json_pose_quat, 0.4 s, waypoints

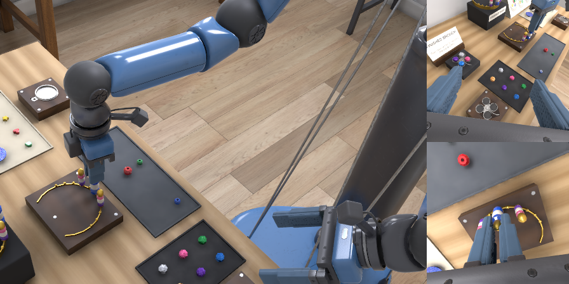R 632 -164 87, 0 0 -100, 3 100 0, 11. L 492 190 222, 57 -63 -53, -74 -67 0, 94. Base. Camera 858 444 861, -44 -54 -72, -84 53 12
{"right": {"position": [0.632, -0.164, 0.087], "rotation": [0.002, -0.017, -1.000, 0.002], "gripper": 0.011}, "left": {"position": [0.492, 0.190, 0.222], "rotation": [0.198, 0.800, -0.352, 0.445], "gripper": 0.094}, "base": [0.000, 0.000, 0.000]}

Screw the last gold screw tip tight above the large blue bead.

{"right": {"rotation": [0.001, -0.447, -0.895, 0.002], "gripper": 0.007}}
